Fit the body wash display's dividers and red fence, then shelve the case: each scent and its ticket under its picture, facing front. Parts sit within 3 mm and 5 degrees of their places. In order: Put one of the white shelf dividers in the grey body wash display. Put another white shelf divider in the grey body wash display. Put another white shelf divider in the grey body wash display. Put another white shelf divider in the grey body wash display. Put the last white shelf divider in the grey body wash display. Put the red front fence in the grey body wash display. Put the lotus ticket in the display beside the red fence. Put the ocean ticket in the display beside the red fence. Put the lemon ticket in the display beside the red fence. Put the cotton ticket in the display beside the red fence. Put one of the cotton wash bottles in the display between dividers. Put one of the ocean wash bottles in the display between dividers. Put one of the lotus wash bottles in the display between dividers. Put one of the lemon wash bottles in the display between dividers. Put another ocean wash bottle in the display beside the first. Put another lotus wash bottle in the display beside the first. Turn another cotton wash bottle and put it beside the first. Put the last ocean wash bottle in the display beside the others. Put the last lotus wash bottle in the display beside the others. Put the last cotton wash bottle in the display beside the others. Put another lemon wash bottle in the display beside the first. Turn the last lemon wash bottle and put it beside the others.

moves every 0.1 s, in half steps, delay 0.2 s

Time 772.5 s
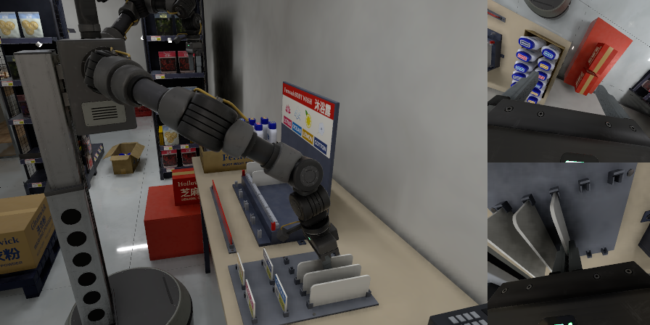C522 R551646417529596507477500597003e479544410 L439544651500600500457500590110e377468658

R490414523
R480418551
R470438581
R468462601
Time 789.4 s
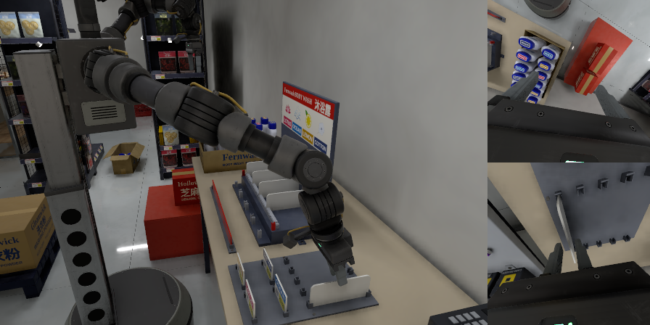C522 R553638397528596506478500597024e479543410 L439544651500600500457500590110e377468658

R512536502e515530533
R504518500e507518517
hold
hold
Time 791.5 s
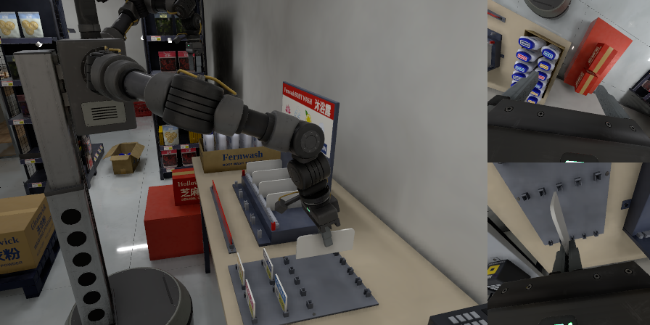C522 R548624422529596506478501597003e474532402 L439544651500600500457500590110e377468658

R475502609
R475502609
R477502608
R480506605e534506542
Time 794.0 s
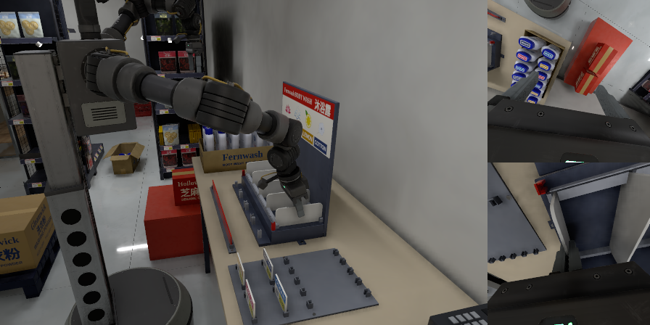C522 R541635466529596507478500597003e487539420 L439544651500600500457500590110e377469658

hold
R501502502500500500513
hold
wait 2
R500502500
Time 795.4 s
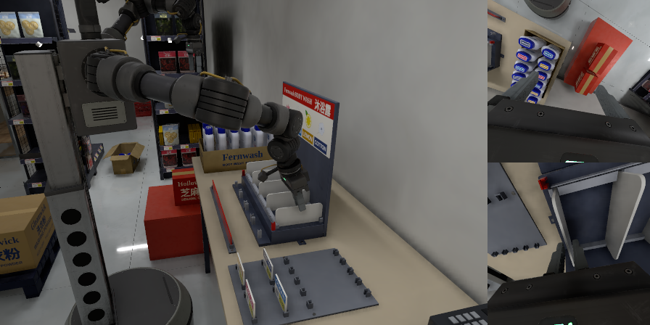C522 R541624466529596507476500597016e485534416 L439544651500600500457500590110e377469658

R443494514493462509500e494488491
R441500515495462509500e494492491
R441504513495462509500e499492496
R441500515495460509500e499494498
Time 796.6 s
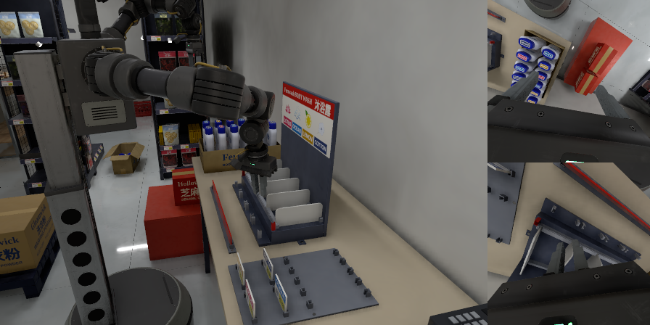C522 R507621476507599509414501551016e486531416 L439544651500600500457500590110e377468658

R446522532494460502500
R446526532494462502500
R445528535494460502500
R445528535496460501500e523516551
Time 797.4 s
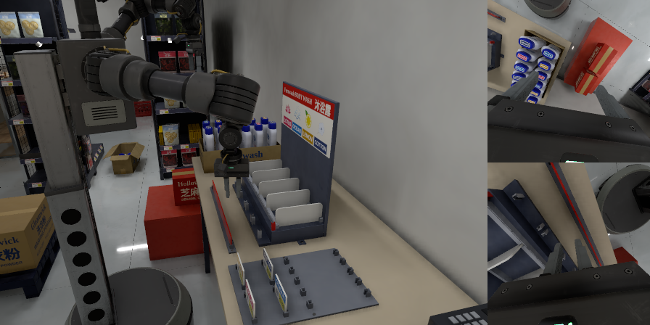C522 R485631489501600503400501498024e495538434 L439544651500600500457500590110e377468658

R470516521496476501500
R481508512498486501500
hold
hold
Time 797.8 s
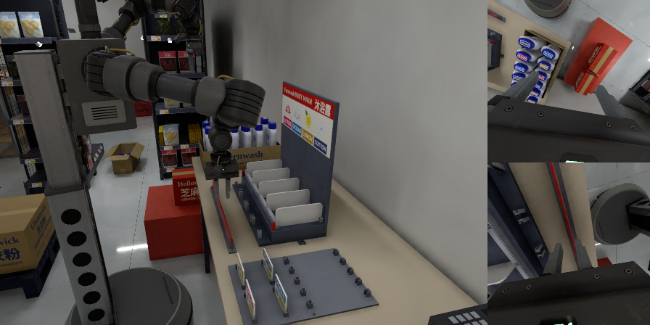C522 R478635495500600500402500478024e497542443 L439544651500600500457500590110e377468658

R500500500
hold
hold
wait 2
R500514500
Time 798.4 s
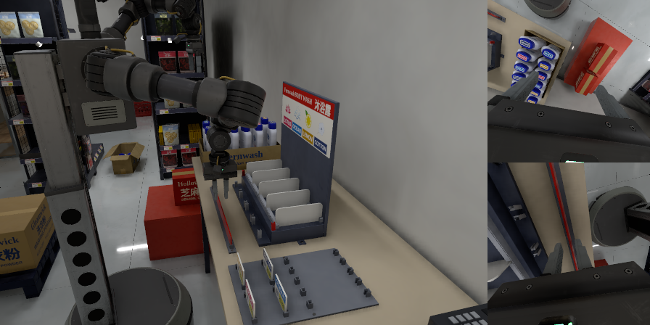C522 R477635495500600500403500477024e497542443 L439544651500600500457500590110e377468658

R502528499
R502544499
R500554500
R498550501
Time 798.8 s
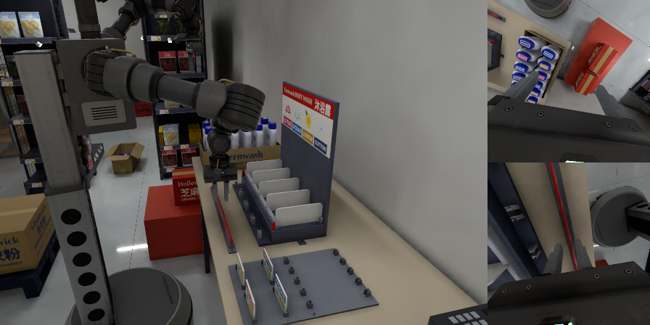C522 R477640495500600500403500477024e496546443 L439544651500600500457500590110e377468658

R499538498
R499520498
hold
hold
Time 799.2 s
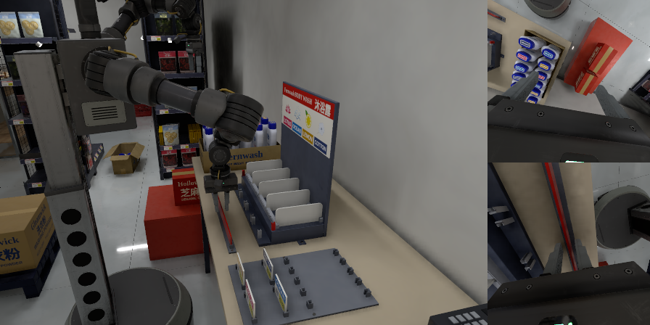C522 R477648495500600500403500477024e495551443 L439544651500600500457500590110e377468658

R500498500500500500476
hold
hold
R500500500
hold
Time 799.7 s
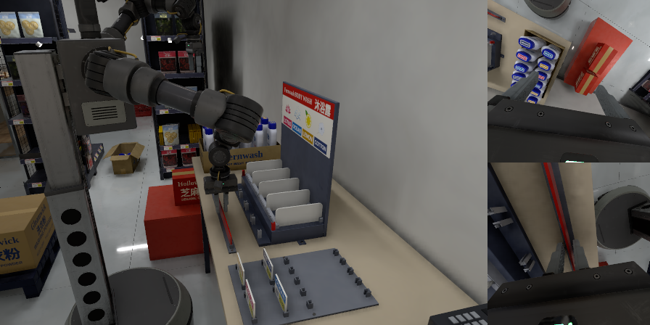C522 R477648495500600500403500477004e495551443 L439544651500600500457500590110e377468658

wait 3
R500486500
R501470502e507476501
R508442503e511456500
R517422504e513442499
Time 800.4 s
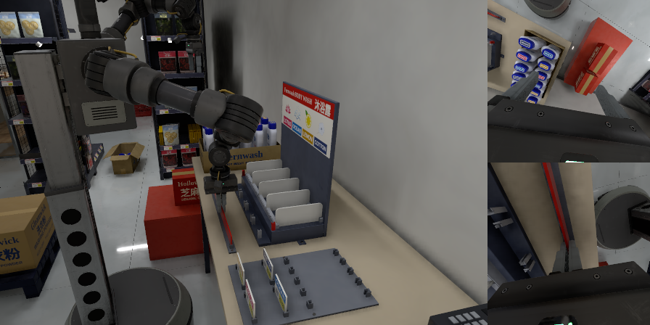C522 R477647495500600500403500477003e496550443 L439544651500600500457500590110e377468658

R541420510e512436497
R565430512e512424504
R587448517e509434507
R594464520
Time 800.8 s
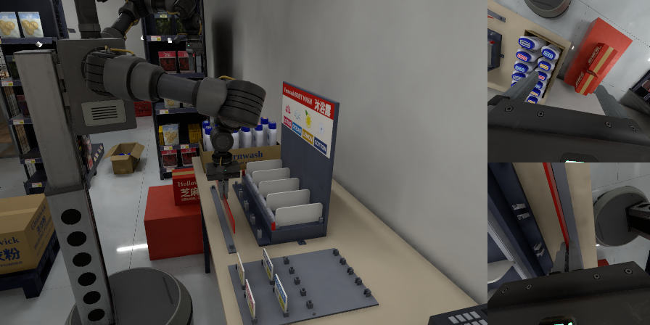C522 R482632496500600500403500477003e498537443 L439544651500600500457500590110e377468658

R596484524
R591500522
R569508517
R545508510
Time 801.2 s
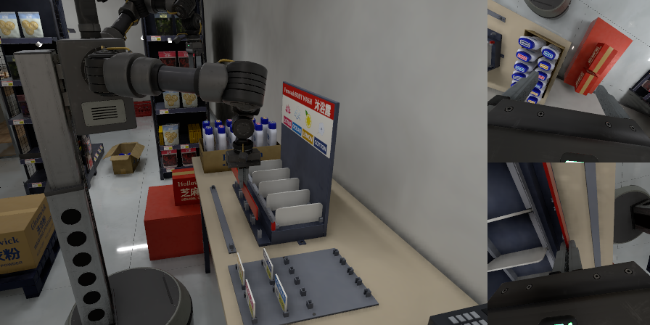C522 R501626500499600500403499477003e499531446 L439544651500600500457500590110e377468658

R519504505
hold
hold
R499500498
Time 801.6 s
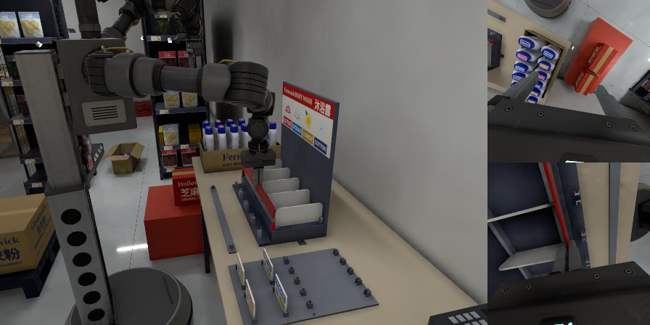C522 R509628502499600500403499477003e500532449 L439544651500600500457500590110e377468658

hold
hold
hold
hold
R498506501
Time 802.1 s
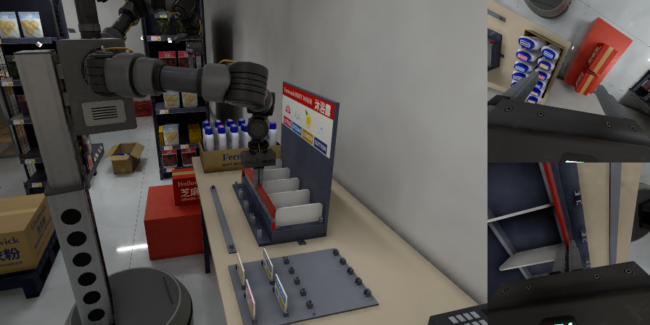C522 R509628502500600500403500477003e500532448 L439544651500600500457500590110e377468658

R498516501
R500522500
R500524500
R500526500
R500528500
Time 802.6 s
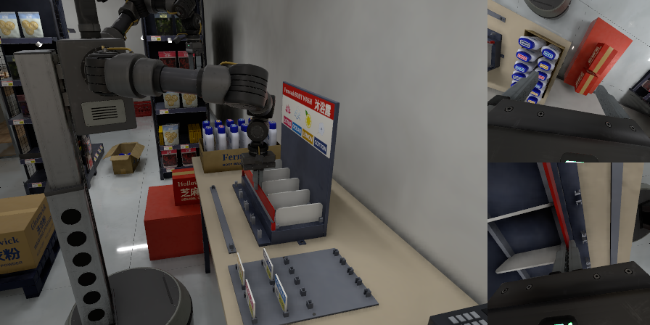C522 R509631502500600500403500477003e500534449 L439544651500600500457500590110e377468658

R499528498
R501526497e499512503
R501518497e501504508
hold
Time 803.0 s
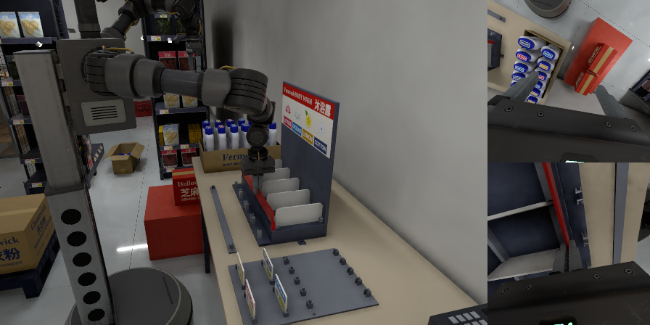C522 R509636502499600501403500477004e499537449 L439544652500600500457500590110e377468658

hold
hold
hold
R501504497497500499513
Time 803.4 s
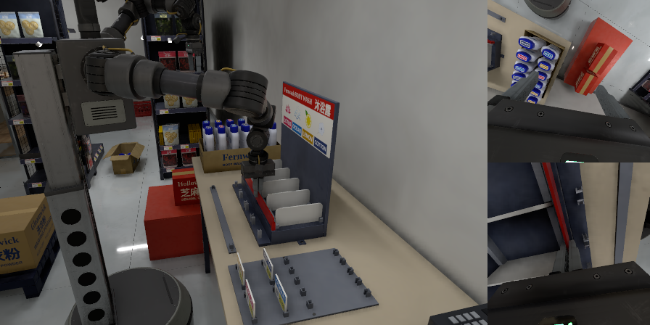C522 R509637502499600502403500478003e499537450 L439544651500600500457500590110e377468658

hold
hold
hold
R500490500
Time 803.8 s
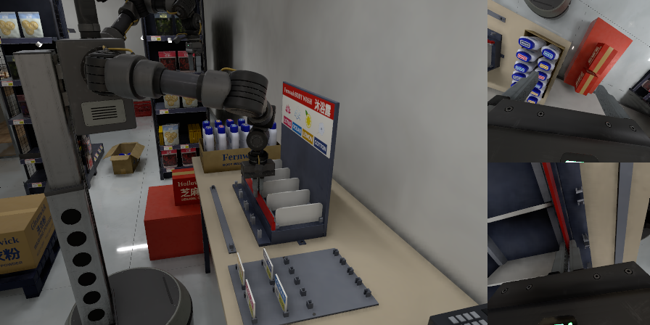C522 R509638502500600501403500478016e500538450 L439544651500600500457500590110e377468658

R498474501
R499448498
R499422492
R497424467500500500508
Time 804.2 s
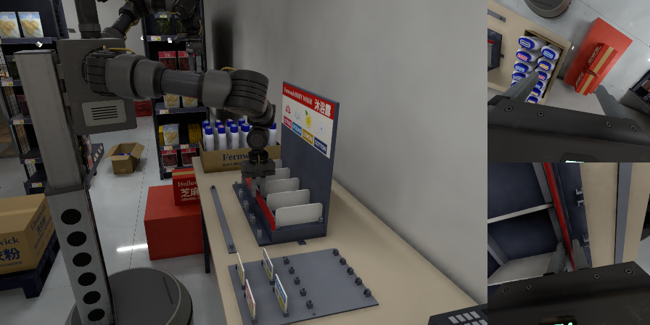C522 R509635502500600500403500478016e500535449 L439544651500600500457500590110e377468658

R496456426
R492492393e472486408
R492508383
R492512383
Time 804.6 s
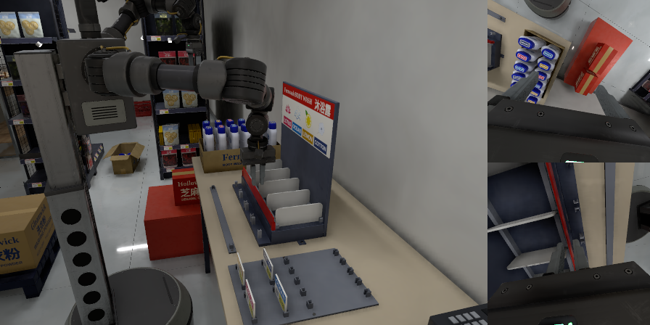C522 R509623492500600500403500478024e496528436 L439545652500600500457500590110e377468658

R492514385
R491512387
R490512385
R490512385
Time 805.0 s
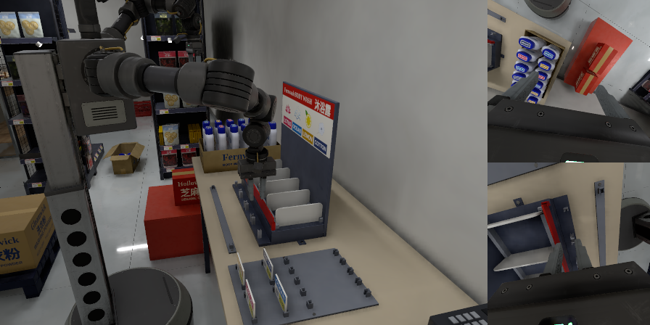C522 R507625466500600501403500477024e485529416 L439544651500600500457500590110e377468658

R492514385
R492512385
R492512385
R492512385
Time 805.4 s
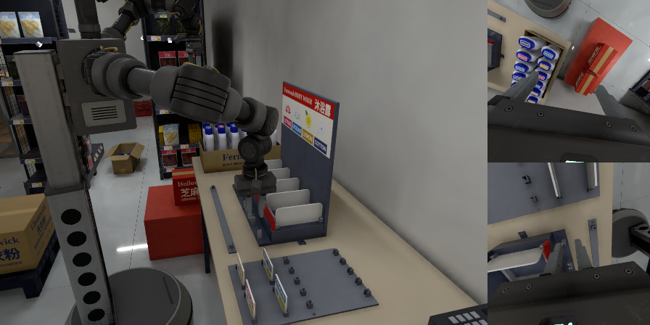C522 R505628445500600501403500477024e472530400 L439544651500600500457500590110e377468658

R491512387
R491512387
R492512385
R493512386
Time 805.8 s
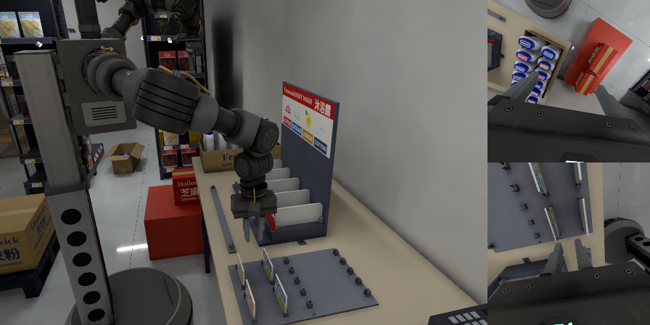C522 R503630422500600501403500477024e459530390 L439544651500600500457500590110e377468658

R493510391
R493508408
R495506433
R497504460
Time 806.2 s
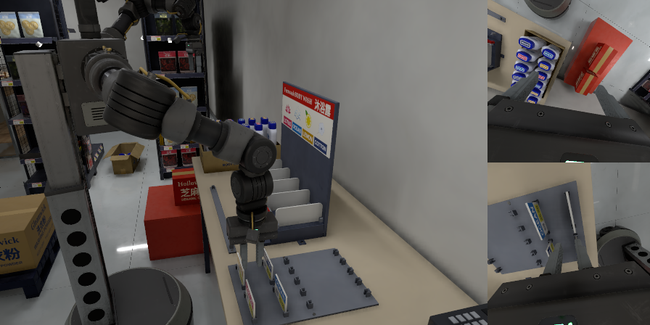C522 R501633400500600501403500477024e451530386 L439544651500600500457500590110e377468658

hold
R501500497
hold
hold
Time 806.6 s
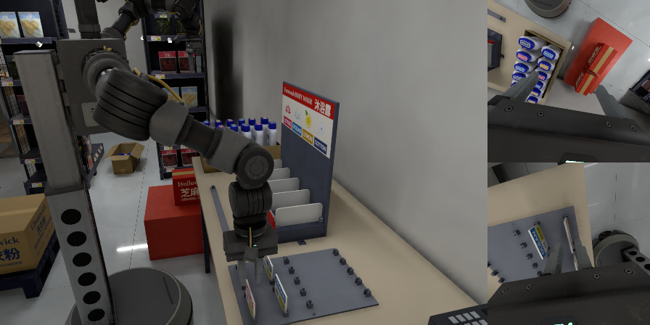C522 R501633393500600501403500477024e450530385 L439544651500600500457500590110e377468658

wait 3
R500512500
R500526500
R497544499
R498554501
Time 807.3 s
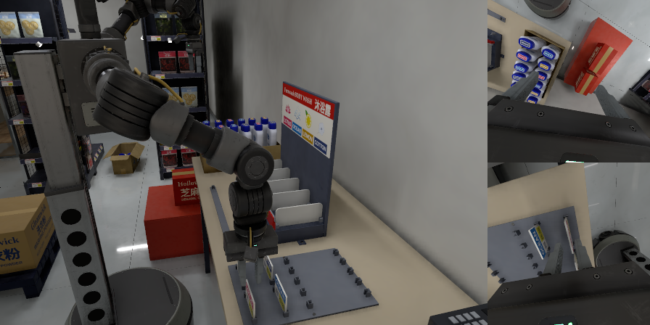C522 R501635393500600500403500477024e452530386 L439544651500600500457500590110e377468658

R500550500
R500538500
R498520501
R498506501
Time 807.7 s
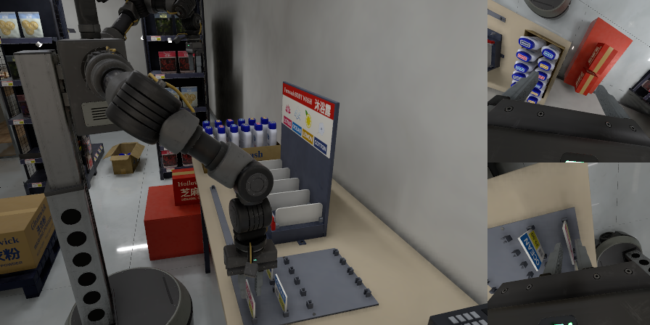C522 R501645392500600500403500477024e456532389 L439544651500600500457500590110e377468658

hold
R499500498500500500476
R500500500
hold
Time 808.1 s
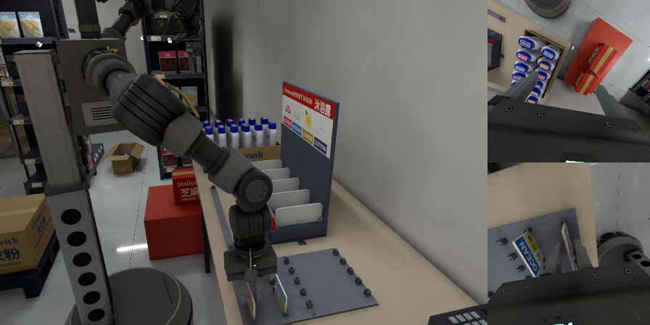C522 R500646392500600500403500478024e457533389 L439544651500600500457500590110e377468658

hold
hold
hold
hold
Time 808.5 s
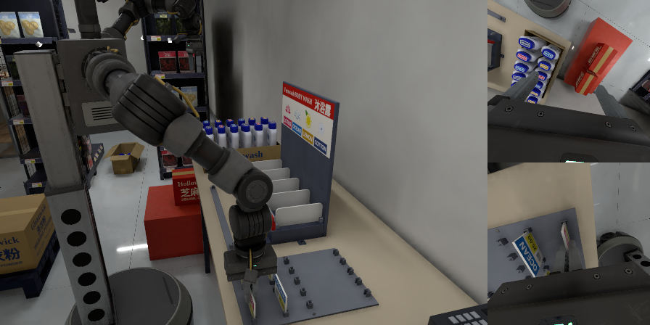C522 R500646392500600500403500478003e457533389 L439544651500600500457500590110e377468658

hold
R500482500
R500460500
R500428506
R497408519
R493422552
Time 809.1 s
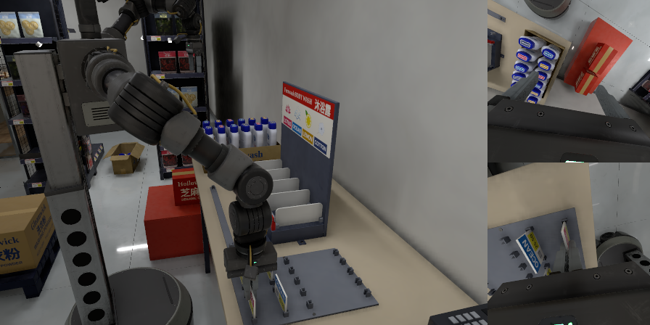C522 R501641393500600500403500478003e453531386 L439544651500600500457500590110e377468658

R488452589
R487480613
R486494620
R487500622
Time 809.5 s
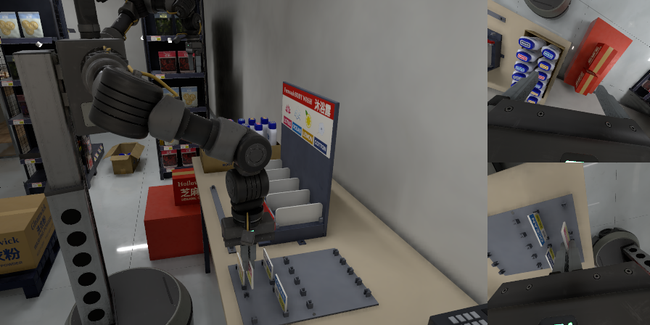C522 R499628405501600500403501478003e451529385 L438544651500600500457500590110e377468658

R484500621
R484500621e567504542
R484500621e570502550
R486498620e577500562
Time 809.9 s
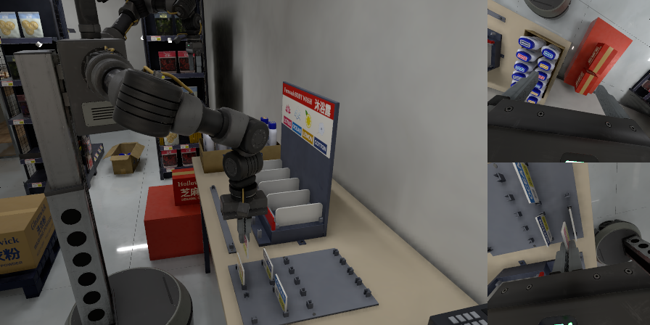C522 R496628432500600500403500478003e461530392 L439544651500600500457500590110e377468658

R483500619
R486500620
R485500618
R484500621
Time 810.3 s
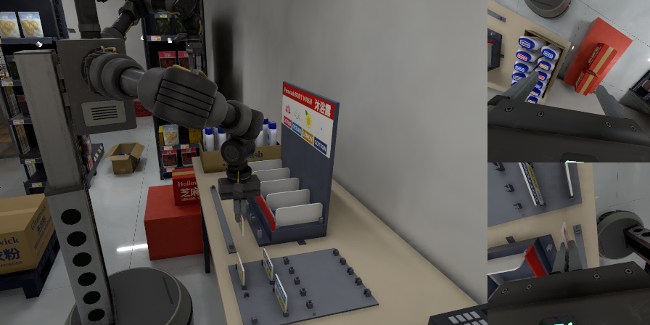C522 R493628456500600500403500478003e477531405 L439544651500600500457500590110e377468658

R484500621
R486500620
R486500620e558504617
R485500618
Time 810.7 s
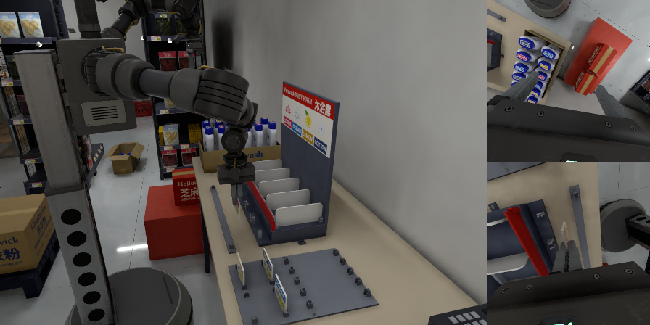C522 R491628478500600500403500478003e491534426 L439544651500600500457500590110e377468658

R483498619
R483498619e533492629
R486500620e524484635
R490502620e514490630
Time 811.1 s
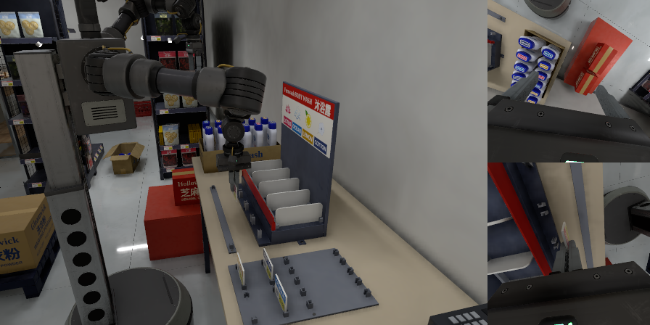C522 R488628502500600500403500478003e500534451 L439544651500600500457500590110e377468658

R494508619e503508620
R509520613e495518610
R521532599
R524532575
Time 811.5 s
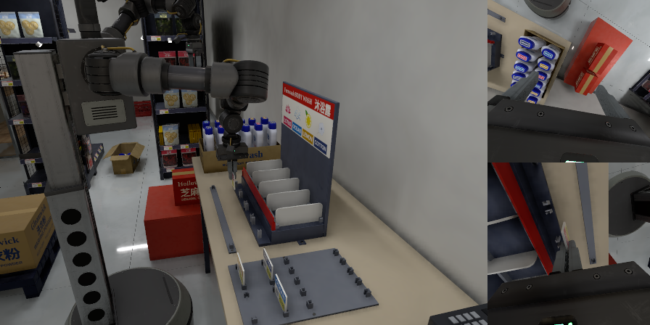C522 R486629526500600500403500478003e502534477 L439544651500600500457500590110e377468658

R519524548
R512512523
hold
hold
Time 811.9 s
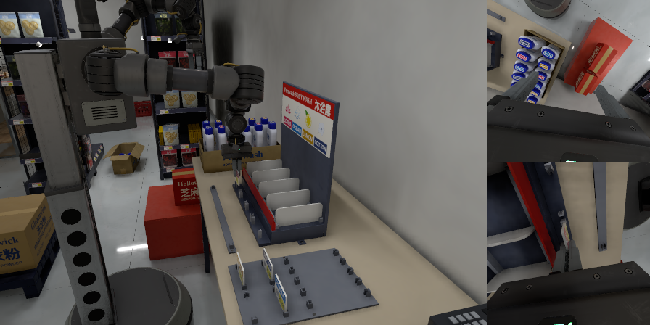C522 R491635540500600500403500478003e500538487 L439545652500600500457500590110e377468658

hold
hold
hold
hold
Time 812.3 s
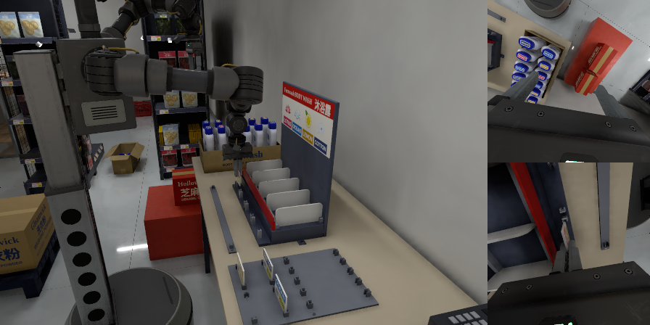C522 R491635541500600500403500478003e500538487 L439544651500600500457500590110e377468658

R499508498
R499518498
R499524498
R500524500
R500528500
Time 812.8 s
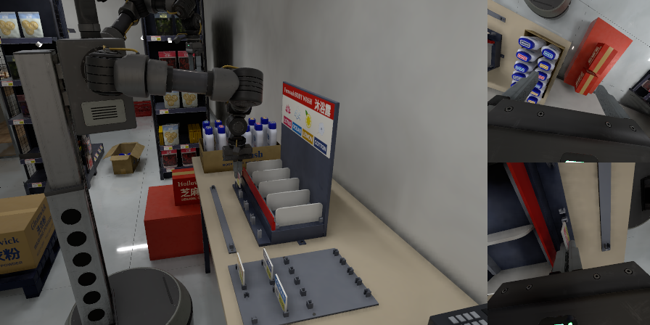C522 R491638540500600500403500477003e500540487 L439544651500600500457500590110e377468658

R500530500
R500528500
R499524498
R499516498
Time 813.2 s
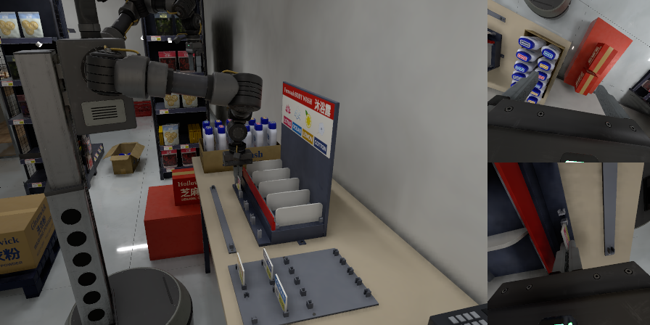C522 R491643540500600500403500478003e499544488 L439544651500600500457500590110e377468658

hold
hold
R500502500500500500513
hold
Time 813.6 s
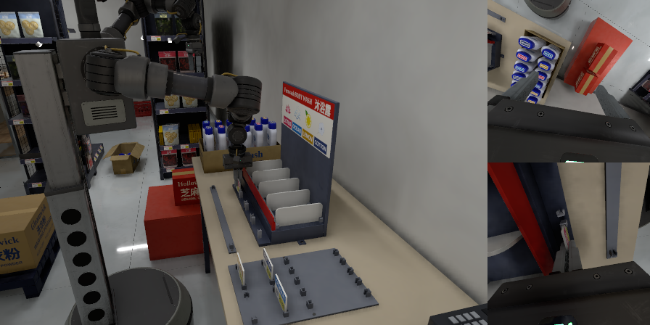C522 R491645540500600501403500478003e499545488 L439544651500600500457500590110e377468658

hold
hold
R500490500
R500474500
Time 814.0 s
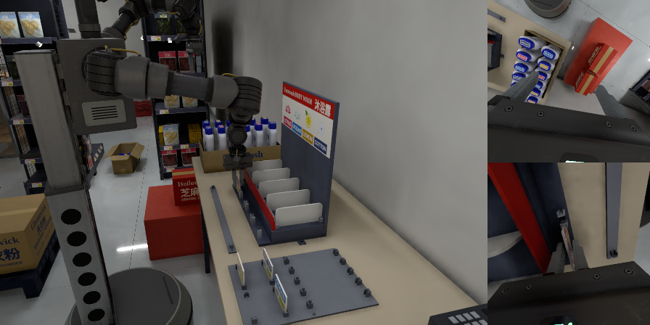C522 R491645540500600501403500478016e498546488 L439544651500600500457500590110e377468658

R500448496e510460492
R503420490e513440484
R507422465500500500508e515442457
R514452428e514464423
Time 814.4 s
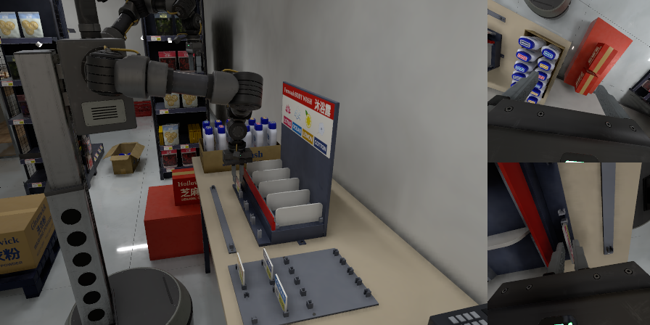C522 R491633539500600501403500477016e500539486 L439544651500600500457500590110e377468658

R520484395e511482399
R525500384
R525504384
R523504385
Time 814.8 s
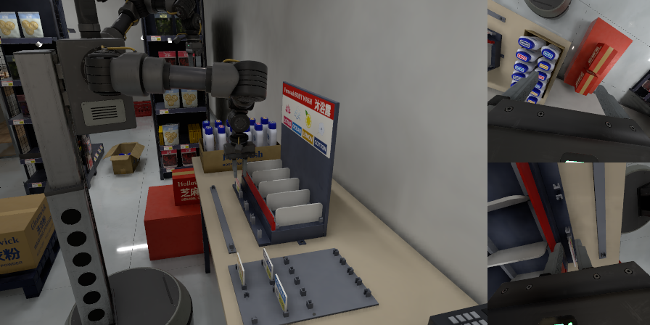C522 R494630522500600501403500478024e502533468 L439544651500600500457500590110e377468658

R523502385498500501500
R523504385
R523504385e472486393
R523504385
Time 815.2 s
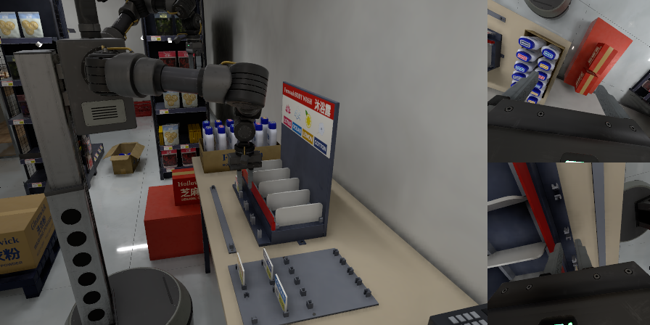C522 R499630499500600500403500477024e499533445 L439544651500600500457500590110e377468658

R523502385
R523502385
R524502387
R523504385
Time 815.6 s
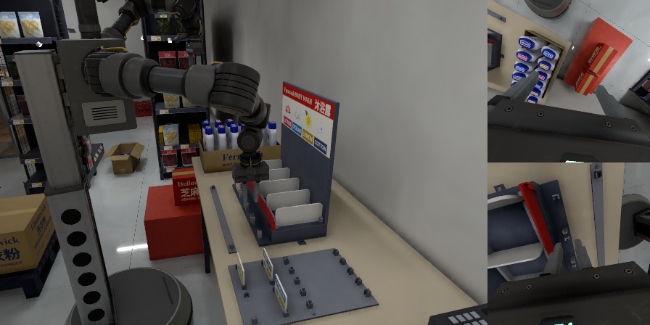C522 R503631475500600501403500478024e491531424 L439544651500600500457500590110e377468658

R522504388
R523504385e450494434
R524502387e453490443
R524502387
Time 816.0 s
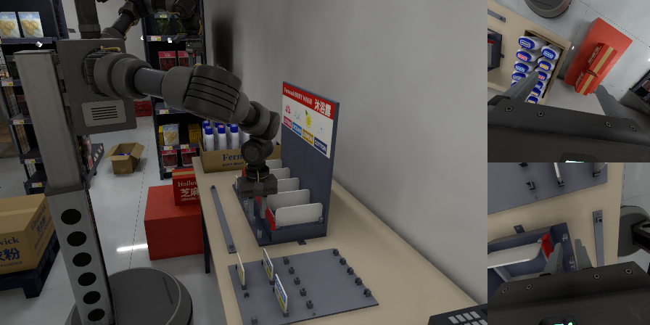C522 R508632452500600500403500477024e480530409 L439544651500600500457500590110e377468658

R524502387
R523502385
R523504385
R524504387
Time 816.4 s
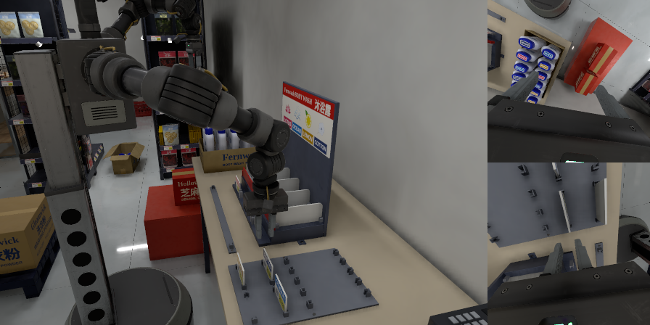C522 R512632429500600501403500478024e471530399 L439544651500600500457500590110e377468658

R522502390
R521502397
R518502411
R514502434
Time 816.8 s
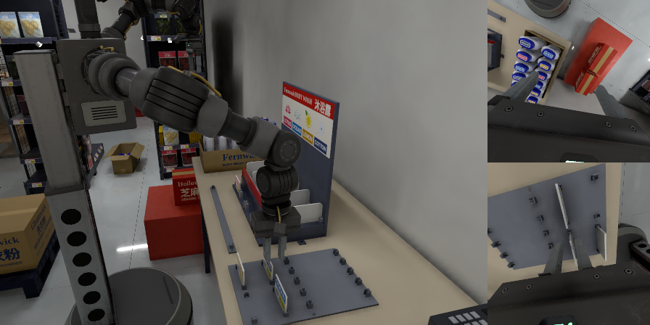C522 R517633406500600501403500478024e466530396 L439544651500600500457500590110e377468658

R510500459
R503500481
hold
hold
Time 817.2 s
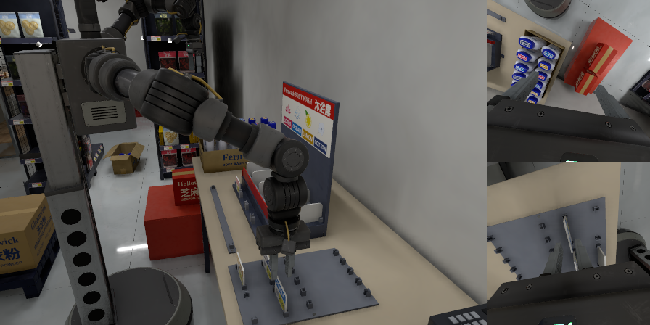C522 R519633397500600501403500477024e467531396 L439544651500600500457500590110e377468658

hold
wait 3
R500512500
R500528500
R500546500
